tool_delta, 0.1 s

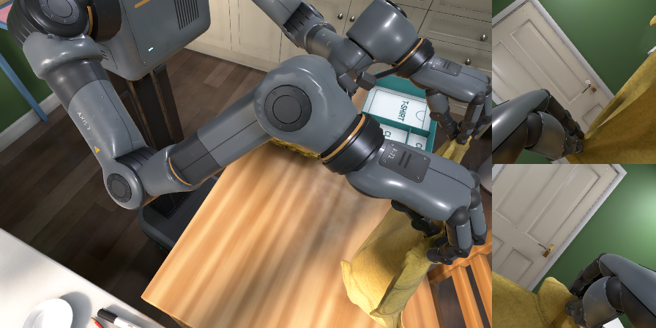R 210 324 147, 40 88 -26, 73 -48 -49, 0, tips 17 42 122, 24 57 124, 6 55 124, -13 50 121. L 352 385 350, 40 88 -27, -72 48 50, 0, tips 16 -40 124, 24 -52 125, 6 -53 126, -13 -48 121. Base. Camera 1541, -1 80 60, 100 1 0

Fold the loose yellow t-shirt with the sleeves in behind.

R501530494494503493500t503523489i499485494m500493497r500500500 L495485486506496493501t506468485i498518492m500511495r500500500 B500500500
